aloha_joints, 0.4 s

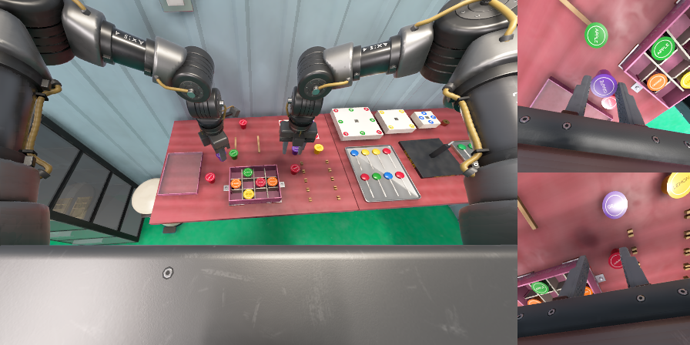R joints 102 15 -116 101 -65 7 -2, 507 -122 90, 0 0 -100, -4 -100 0, 45. L joints 108 14 -124 108 -57 8 -60, 491 135 99, 1 0 -100, -87 -50 -1, 36. Torso joints 718. Base. Head 0 60. Camera 118 0 598, 50 0 -86, 0 -100 0
[1.888, 0.251, -2.162, 1.879, -1.003, 0.141, -1.041, 0.33, 1.780, 0.258, -2.028, 1.767, -1.133, 0.122, -0.043, 0.41, 0.718, 0.000, 0.000, 0.000, -0.001, 1.041]

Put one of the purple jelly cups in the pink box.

[1.912, 0.105, -2.141, 2.199, -0.949, -0.011, -1.416, 0.32, 1.786, 0.414, -2.162, 1.618, -1.058, 0.176, -0.467, 0.41, 0.718, 0.000, 0.000, 0.000, -0.001, 1.041]
